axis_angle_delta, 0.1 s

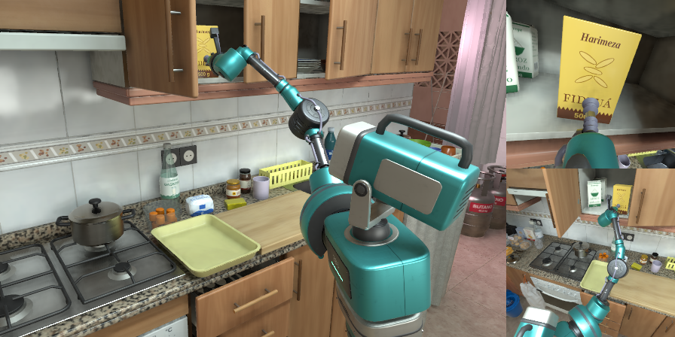R 320 -695 640, 35 -93 9, -86 -28 42, 0. Camera 321 641 679, -11 -95 -30, -99 12 1

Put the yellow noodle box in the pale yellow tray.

position: 0.7 -2.0 0.1; rotation: -0.03 -0.79 -0.62 2.5
